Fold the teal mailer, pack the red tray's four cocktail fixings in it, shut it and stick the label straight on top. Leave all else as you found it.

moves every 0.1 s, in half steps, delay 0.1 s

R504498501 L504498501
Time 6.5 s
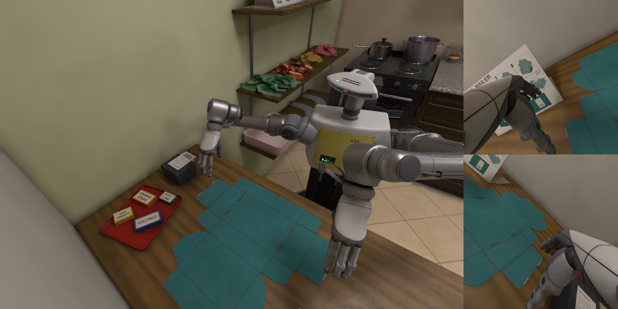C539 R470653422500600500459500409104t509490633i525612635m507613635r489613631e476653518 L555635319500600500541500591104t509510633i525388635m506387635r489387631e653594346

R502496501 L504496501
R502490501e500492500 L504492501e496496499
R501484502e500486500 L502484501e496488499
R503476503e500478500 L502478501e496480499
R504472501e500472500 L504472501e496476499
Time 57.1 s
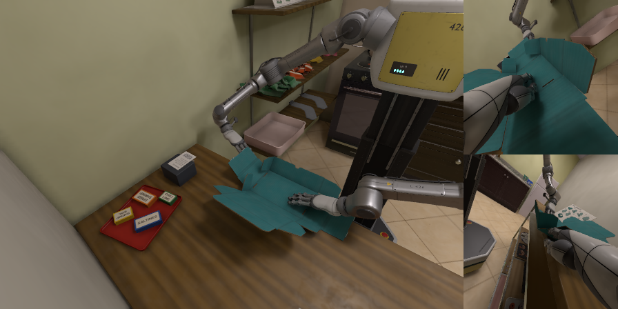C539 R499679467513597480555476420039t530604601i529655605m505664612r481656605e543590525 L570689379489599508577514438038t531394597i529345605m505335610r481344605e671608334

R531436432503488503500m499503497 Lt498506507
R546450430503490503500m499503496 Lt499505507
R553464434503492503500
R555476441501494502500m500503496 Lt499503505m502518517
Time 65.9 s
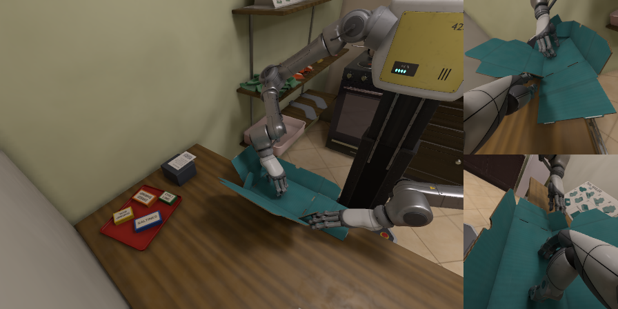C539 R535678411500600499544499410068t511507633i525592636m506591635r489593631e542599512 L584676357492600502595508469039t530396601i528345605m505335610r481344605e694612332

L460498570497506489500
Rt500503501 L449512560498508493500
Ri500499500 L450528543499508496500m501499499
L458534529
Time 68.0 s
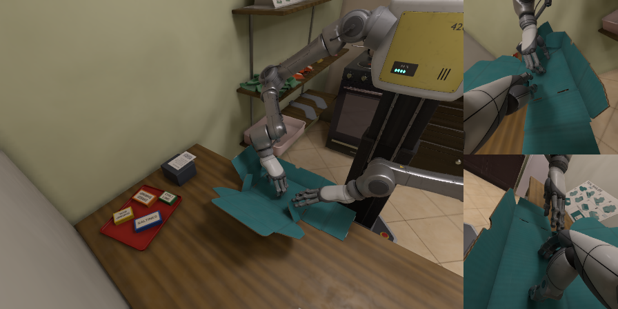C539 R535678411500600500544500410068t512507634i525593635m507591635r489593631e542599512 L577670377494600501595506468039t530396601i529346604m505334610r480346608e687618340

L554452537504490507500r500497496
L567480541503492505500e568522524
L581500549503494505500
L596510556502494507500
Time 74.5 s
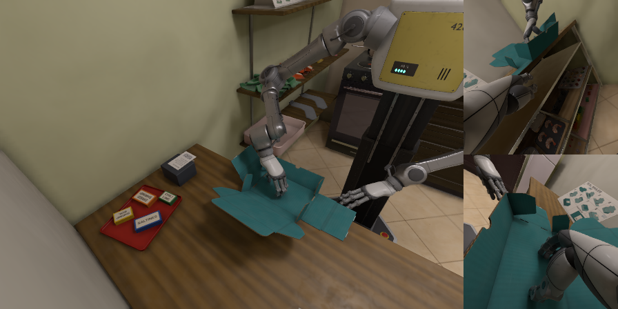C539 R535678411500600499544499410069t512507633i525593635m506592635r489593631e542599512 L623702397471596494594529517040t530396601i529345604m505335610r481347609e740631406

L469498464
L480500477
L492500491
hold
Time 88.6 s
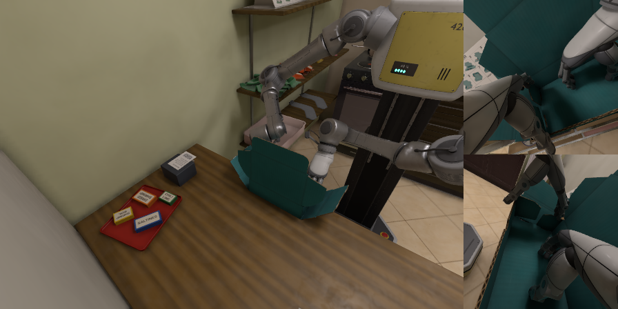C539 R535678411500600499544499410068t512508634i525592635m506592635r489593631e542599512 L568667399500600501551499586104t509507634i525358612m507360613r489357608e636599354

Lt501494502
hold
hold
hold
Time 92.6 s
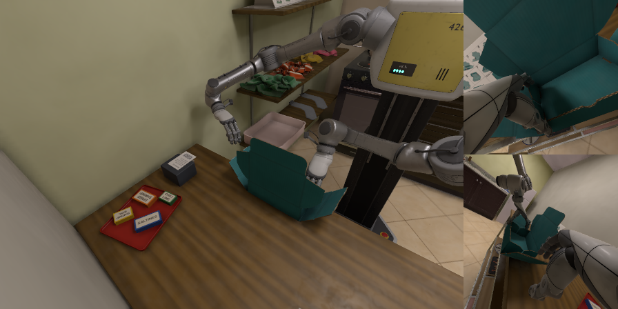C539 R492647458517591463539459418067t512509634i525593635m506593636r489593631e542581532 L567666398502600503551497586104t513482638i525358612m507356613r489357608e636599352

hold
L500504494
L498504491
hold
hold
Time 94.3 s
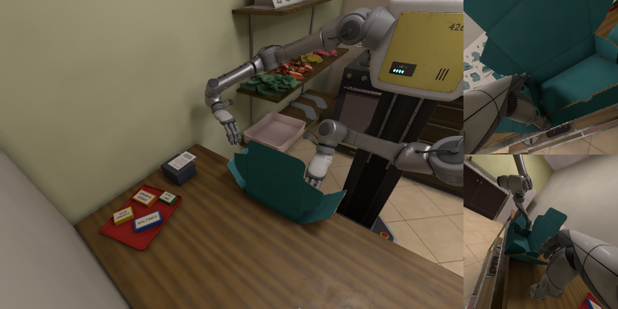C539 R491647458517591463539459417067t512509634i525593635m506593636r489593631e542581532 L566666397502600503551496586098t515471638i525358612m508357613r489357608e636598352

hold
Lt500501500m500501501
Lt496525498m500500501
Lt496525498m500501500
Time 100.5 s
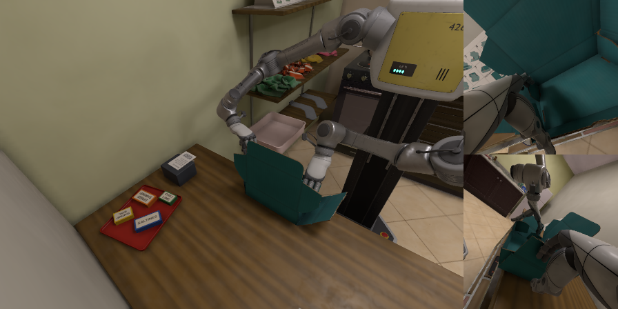C539 R509652434510593466556466424044t514521634i525581635m507581635r489582631e543586529 L565666395503600504551495586104t509510633i525358612m507357612r489357608e636598351

Lt502489503
Lt501496501
Lt500499500
hold
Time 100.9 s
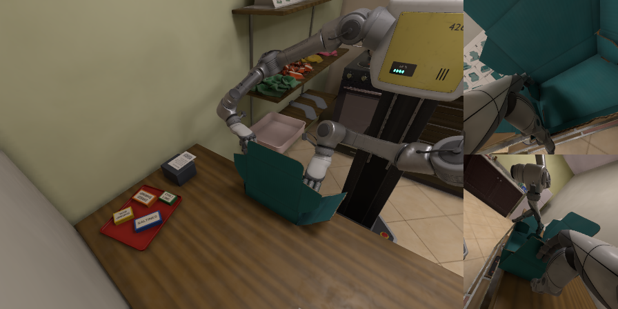C539 R509652434510593466556466424044t514521634i525581635m506581635r489582631e543586529 L565666395503600504551495586104t509506634i525358612m507356612r489357608e636598351

hold
Lm500500502
Lt500498501m500500501
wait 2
L505502497505500497500
L506500495507500496500t500498501
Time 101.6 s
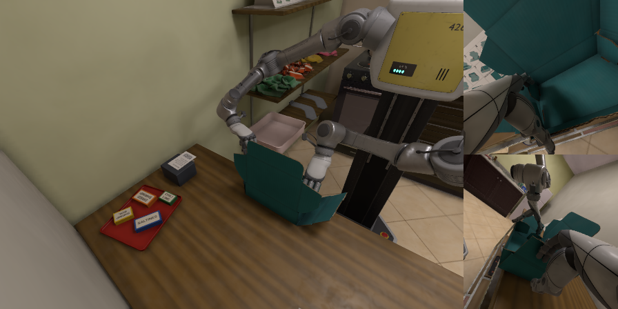C539 R509652434510593466556466424044t514521634i525581635m506581635r489582631e543586529 L565666395503600505551495586104t509505634i525358612m507355611r489357608e636598351

L504500495t500497501
hold
hold
Lt500498500
Lt500502499
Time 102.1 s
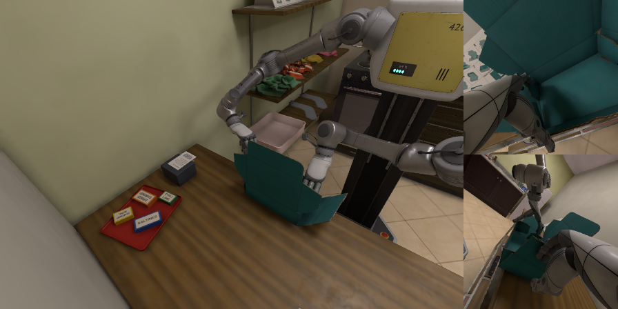C539 R509652434510593466556466424044t514521634i525581635m506581635r489582631e543586529 L565666395504600506551493586104t510503635i525358612m508355611r489357608e637598350

Rm501499499 Lt500500499
hold
Lt500499500
hold
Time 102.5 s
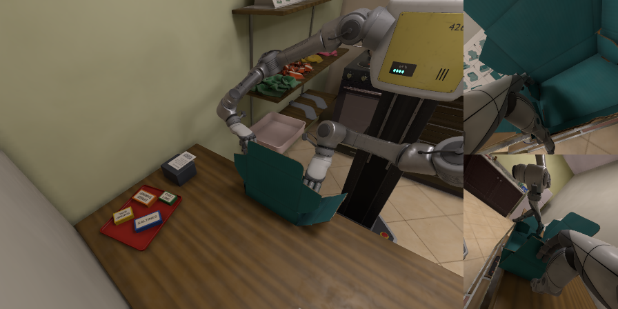C539 R509652434510593466556466424044t514521634i525581635m506581636r489582631e543586529 L565666395504600506551493586104t510505634i525358612m508355611r489357608e637598350

Rm500501501
hold
Rm499501501
hold
hold
Rm500501500 Lt499506499
Lt499505499
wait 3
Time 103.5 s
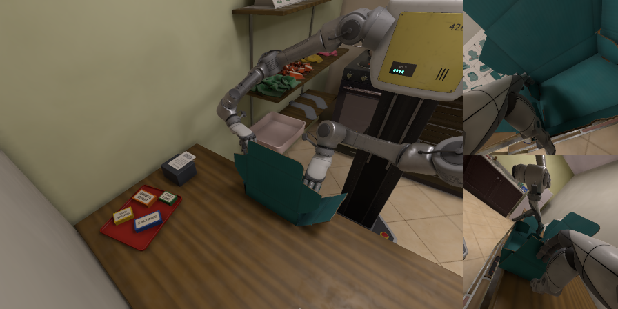C539 R509652434510593466556466424044t514521634i525581635m506581636r489582631e543586529 L565666395504600506551493586104t509510633i525358612m508355611r489357608e637598350

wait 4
L501500496
L498500491502500501500
L495500490499500502500
Rm500500499 L494498492499500502500
L497498495
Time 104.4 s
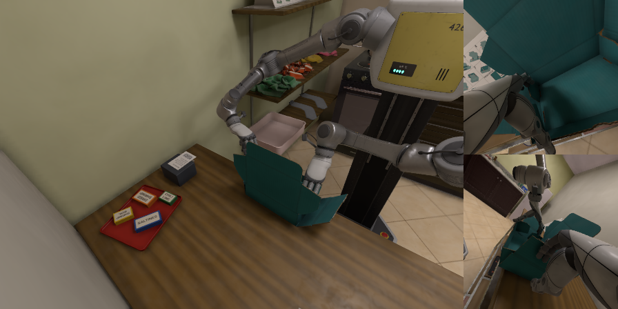C539 R509652434510593466556466424044t514521634i525581635m506581635r489582631e543586529 L564666393503600504551495586104t509511632i525358612m507355612r489357608e637597350

hold
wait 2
Rm501500501 L503504503
L505506504e494498505
L505508504m501502502
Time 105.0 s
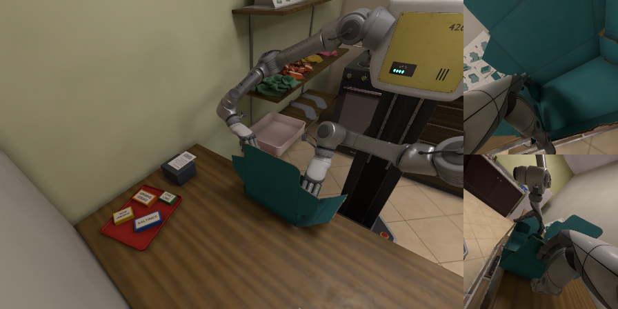C539 R509652434510593466556466424044t514521634i525581635m507581635r489582631e543586529 L563666393502600504551495586104t509511632i525358612m507355611r489357608e636597350

L505508504t500501500m500501502
L505508504502500499500
hold
Rm499501500
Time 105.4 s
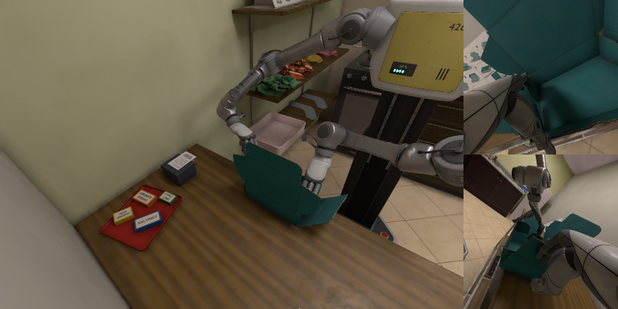C539 R509652434510593466556466424044t514521634i525581635m507581635r489582631e543586529 L564667394502600503551496586104t509511633i525358612m507354611r489357608e636597351

hold
Lt499509497i500510510m500517514r500512511
Lt498519490i500509509m500513511r500507507
Lt498520487i500504503m500511507r500504503
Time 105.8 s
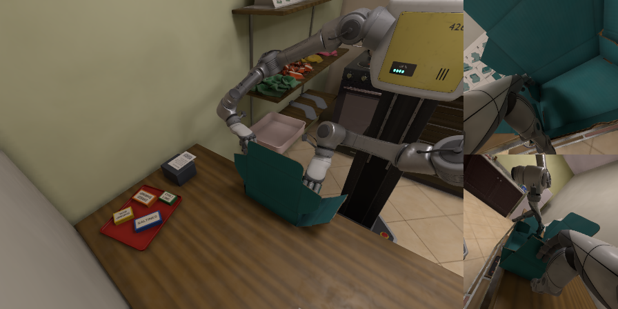C539 R509652434510593466556466424044t514521634i525581635m506581635r489582631e543586529 L564666393501600502551497586104t507521629i525365620m507358616r489364616e636597351

Lt498517488i500495495m499508503r500495495
Lt499510492i500492492m499506500r500494494
Lt499506495i500494494m499504500r500494494
R504496501 Lm499504500
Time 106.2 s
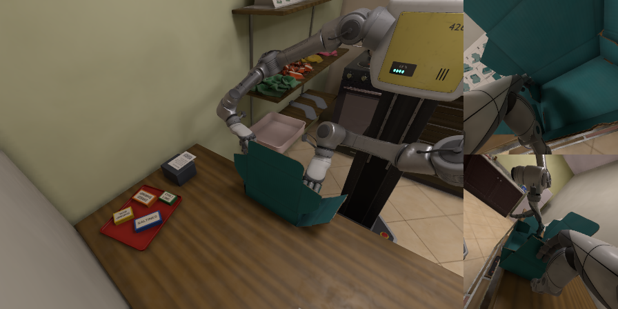C539 R509652434510593466556466424044t514521634i525581635m506581635r489582631e543586529 L564667393502600502551497586104t506538616i525359613m507358613r489358610e636597351

hold
hold
Lt500494506
Lt501485511
Lt502477515
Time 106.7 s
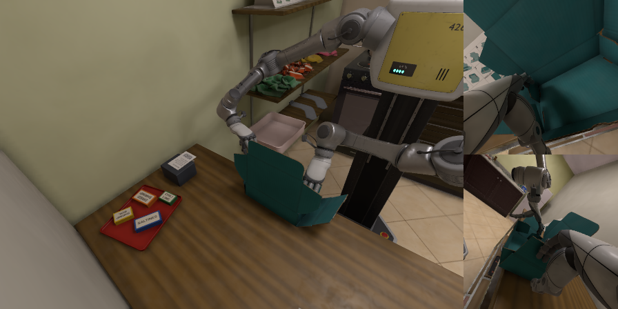C539 R509652434510593466556466424044t514521634i525581635m506581635r489582631e543586529 L564667393502600503551496586104t506535619i525358612m507358611r488357608e636597350

Lt502484509
Lt503477509
Lt503477506
Lt502483504
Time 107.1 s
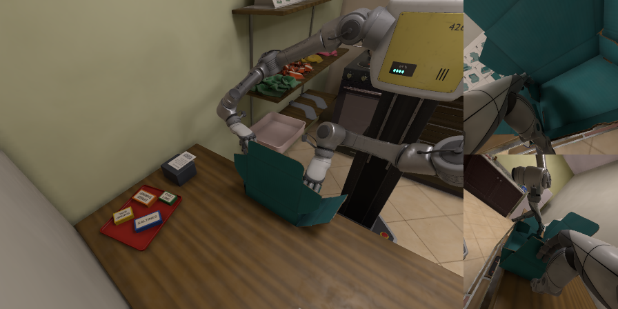C539 R509652434510593466556466424044t514521634i525581635m506581635r489582631e543586529 L564667393502600503551496586104t509510633i525358612m507357611r488357608e636597350

Lt501493501
Lt500501500
hold
Rm501500500 Lm500503502
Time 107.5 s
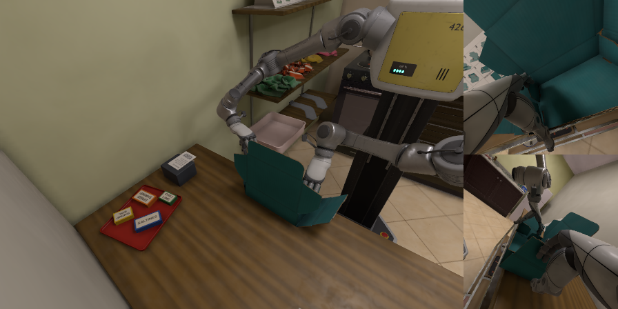C539 R509652434510593466556466424044t514521634i525581635m506581635r489582631e543586529 L564667394502600504551495586104t510502635i525358612m506358612r488357608e636597350

Lt500498500
Lt501497501m500502502
Lt499505499m500504503
Rm499500500
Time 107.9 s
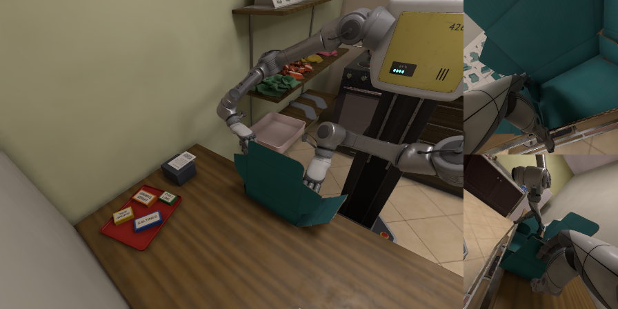C539 R509652434510593466556466424044t514521634i525581635m507581635r489582631e543586529 L564667394502600504551496586104t510503635i525358612m507358611r488357608e636597350

hold
hold
hold
hold
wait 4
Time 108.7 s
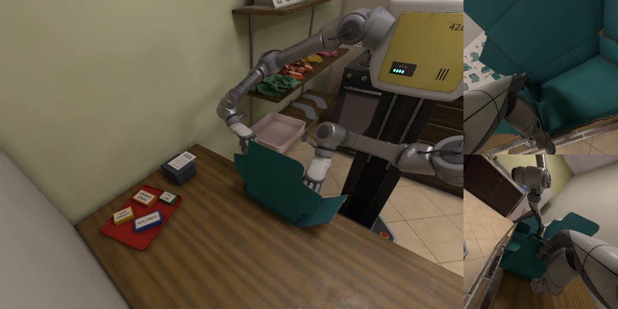C539 R509652434510593466556466424044t514521634i525581635m506581635r489582631e543586529 L564667393502600503551496586104t509508634i525358612m507358612r488357608e636597351

L497502503504490499500
L490502505504482499500
L485502508505476497500
Rm501500500 L483502508505472497500t500500499e473494534
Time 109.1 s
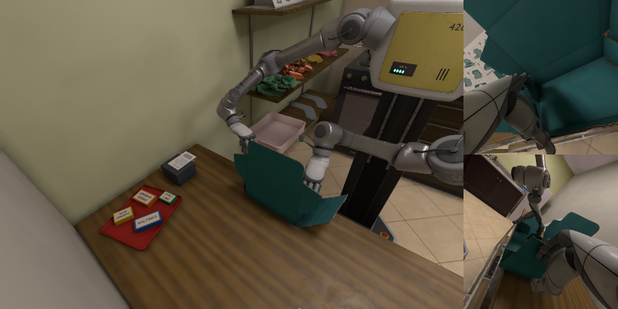C539 R509652434510593466556466424044t514521634i525581635m506581635r489582631e543586529 L562667394502600504542495591104t509509633i525358612m507358612r488357608e635599355

L481502507505470497500e466482531
L480502504504470499500t500499500m498504503e462474528
L482502503504472499500t500497501e467476528
L487502502504476499500m499505503e476486526
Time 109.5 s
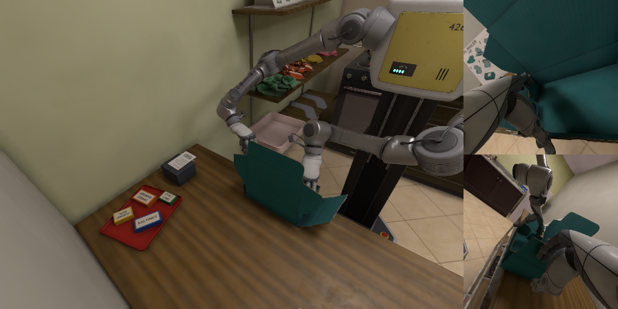C539 R509652434510593466556466424044t514521634i525581635m507581635r489582631e543586529 L557666395501600505523495597104t509510632i525358612m507358612r488357608e628594360

L493502502504486499500
hold
Rm499500500
hold
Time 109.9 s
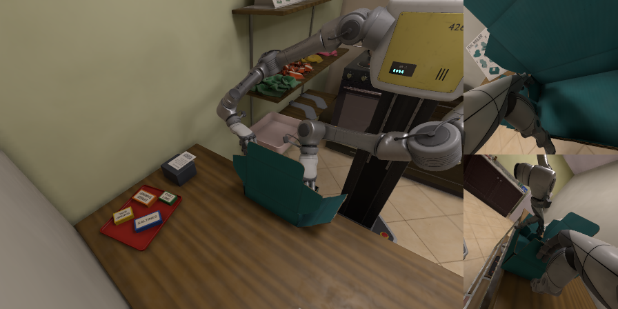C539 R509652434510593466556466424043t514521634i525581635m506580635r489582631e543586529 L556666395501600506518494598104t509510632i525358612m507359612r489357608e626594362

R505498497
R512496487m500501500
R523494473498500501500e497502495
R531496465498498501500e495504490
R536500463499496502500
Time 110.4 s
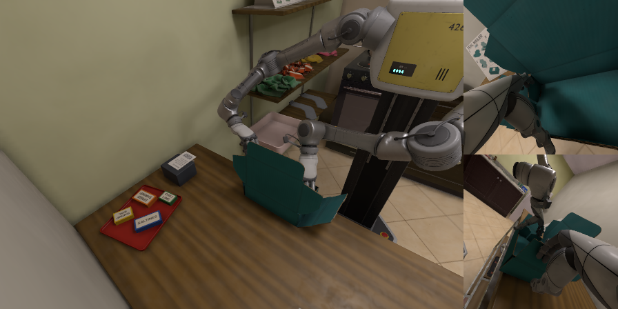C539 R512652431510593465556466425043t514521634i525581635m506580635r489582631e542586528 L556666395501600506518494598104t509509632i525358612m507358611r489357608e626594362

R536508463500492500500
R534518464501488496500m501502500
R524526468502488494500i500504501 Lt500499500
R517532470502490494500i500506501m500499500 Lt500501500
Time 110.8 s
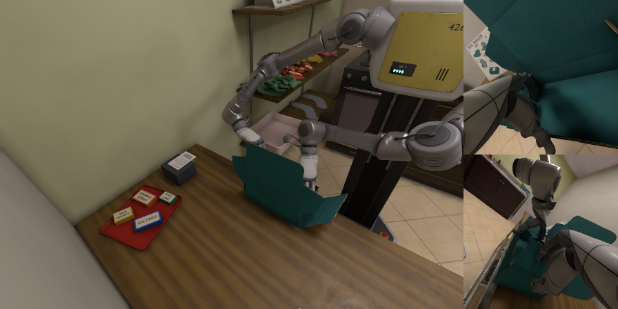C539 R518654423514593466560465428042t514521634i525576634m507582635r489582631e541590523 L556666395501600506517494598104t509509632i525358612m507358611r489357608e626594362

R509534471498492499500i500507501m500499500 Lt500502500
R502534473496494505500i500506501 Lt500502500
R497536474502494515500i500505501 Lt500502500
R495536475509494526500i500502501
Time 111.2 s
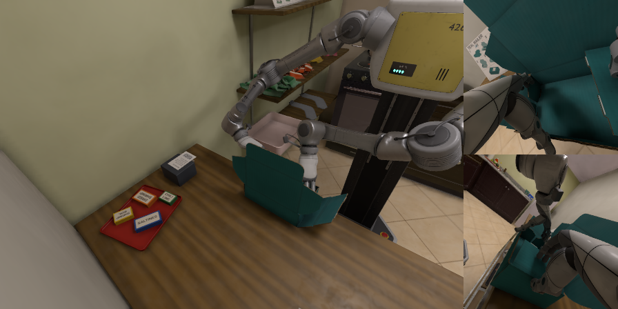C539 R519661418515593466564464432045t514521634i525583636m507581635r489582631e541596516 L556666395501600506517494598104t509511632i525358612m507359611r489357608e626594362

R493536475513496535500 Lt500502499
R493538475514498538500i500498499
R490538476510500536500i500497499
R490538478505500533500i500497499m499499500
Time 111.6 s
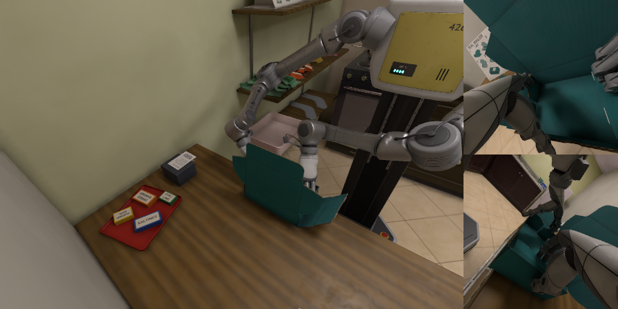C539 R517669413494596474572486432046t514521634i525583636m507582635r489582631e539596512 L556666395501600506517494598104t508514631i525358612m507359611r489357608e626594362

R489534480500500527500t500503500r500497500
R492530483500500521500t500507500i500496500m500499500r500495500
R495516490500502515500
R501506496t500507499i499495500m500498500
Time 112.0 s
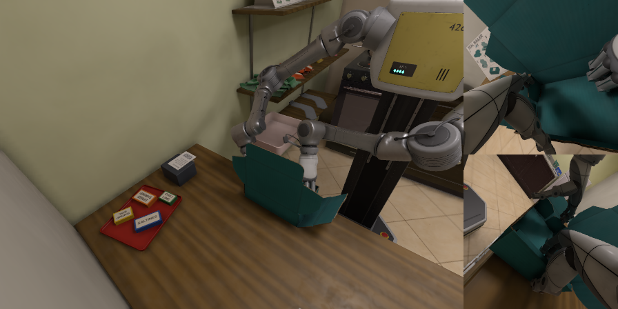C539 R513676409478594475573499432042t514523634i525582635m506581635r489578631e541600510 L556666395501600505517494598104t508514631i525358612m507359611r489357608e626594362

R502500499499500502500t500505499m500498500r500498500
Rt500503500i500497500
Rt500502500i500499500
Rt500505499i500497499 L504504501504498499500
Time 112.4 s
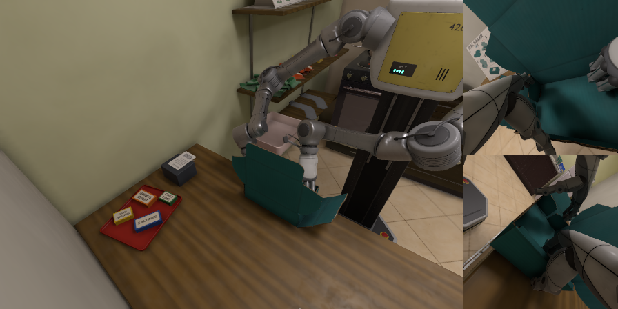C539 R513676409477594475573500432040t514523634i525580636m506579635r489575631e541600510 L556666395501600506517494598104t508514631i525358612m506359611r489357608e626594362

Rt501514497i499493498m500497499 L499504502504494499500e493496508
R500498500t501515497i499492499m500496499 L495502503504488499500e488490513
R499498502t501516497i499492499m500496499r500499500 L493502502504488501500e486486512
R499498502t500515497i500492499m500496500r500497500 L496502501504490501500
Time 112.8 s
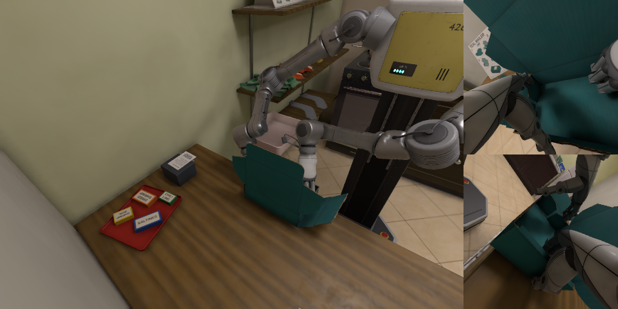C539 R513676409476594475573500432032t515528633i524576635m506576634r489575631e541600510 L555666395501600506512494599104t508514631i525358612m506359611r488357608e624592364

R499498502t500516496i500492498m500496499r500497500
R499496502t500516495i500491498m500496499r500497500
R499496502500498500500t500516495i499492498m500496499r499497500 Le496496501
R499496502t499514496i499492499m500496500
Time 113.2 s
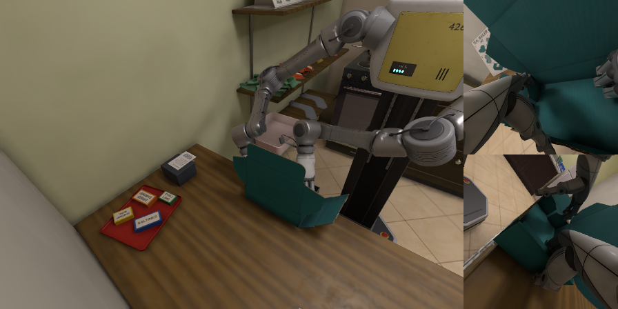C539 R511676410476594475573500432019t516535632i525569634m506571633r489572631e541599510 L554666395500600506509494599104t508515631i525358612m506359612r488357608e623591365

R499498502t499514496i499493499r500498500
R499498502t498514496i500493499m500497500r500497500
R499496502t498515495i500492498m500496500r500496500
R499496502t498515494i499492497m500496499r500496500
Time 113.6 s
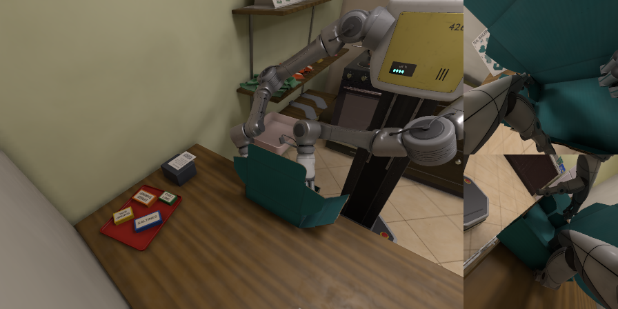C539 R510677410476594475574500433008t517542631i524564634m506566633r489568631e541599510 L554666395500600506509494599104t508515631i525358612m506359612r489357608e623591364

R499496502t497516494i499491497m500495499r500497500
R499496504500498500500t497516494i499490497r500496499
Rt496514495i499491497r500495498
R497498503t496516494i498489496m499494498 L501504502
